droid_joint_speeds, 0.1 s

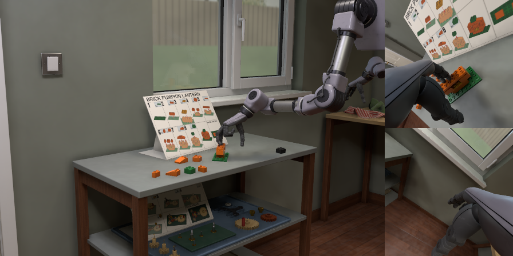R joints -41 68 124 17 -40 54, 365 -429 198, 0 0 -100, 100 0 0, 96, tips 15 -12 123, 26 105 124, 5 106 125, -16 106 122, -40 102 103. L joints -5 18 89 -16 -62 48, 420 474 71, -9 13 -99, -76 -65 -2, 78, tips 15 1 124, 24 -91 126, 5 -94 125, -11 -40 66, -27 -38 59. Torso joints 656. Base. Camera -872 1781 477, 75 -63 -18, -64 -77 0

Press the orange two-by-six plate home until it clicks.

[-0.01, 0.00, 0.00, -0.01, 0.00, 0.01, 0.00, 0.000, 0.000, 0.000, 0.000, 0.000, 0.000, 0.000, 0.000, 0.000, 0.000, 0.000, 0.000, 0.000, 0.000, 0.000, -0.07, 0.00, 0.10, -0.01, -0.03, 0.02, 0.18, 0.000, 0.000, 0.000, -0.002, -0.023, -0.007, 0.000, 0.000, 0.000, 0.000, 0.000, 0.000, 0.000, 0.000, 0.000, 0.001, 0.000, 0.000, 0.00]
